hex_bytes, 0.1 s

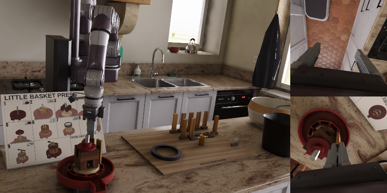R -166 458 1078, 0 100 1, 10 -1 100, 8. L -357 270 2091, 0 100 0, -50 0 87, 94. Base. Camera 623, 2 26 97, 100 -10 0

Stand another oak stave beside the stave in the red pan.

8027FA815800800800FFF800800800800800800000800800800
